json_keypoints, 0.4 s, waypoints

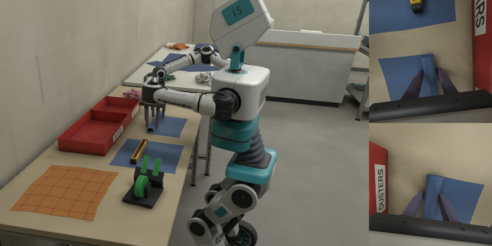R 542 -143 27, 0 0 -100, -97 -26 0, 50. L 506 -8 27, 0 0 -100, 96 26 0, 47. Base. Camera -272 1360 770, 36 -84 -42, -91 -41 5
{"right": {"points": [541.9, -142.9, 147.1, 575.7, -133.8, 27.1, 508.6, -151.9, 27.0]}, "left": {"points": [506.1, -8.1, 146.7, 537.9, 0.7, 26.7, 473.7, -16.8, 26.8]}, "base": [0.0, 0.0, 0.000]}

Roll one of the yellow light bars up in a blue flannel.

{"right": {"points": [541.7, -143.0, 147.1, 572.9, -134.7, 27.2, 511.5, -151.2, 27.0]}, "left": {"points": [506.0, -8.0, 147.0, 535.2, 0.1, 27.0, 476.7, -15.9, 27.0]}, "base": [0.0, -0.1, 0.000]}
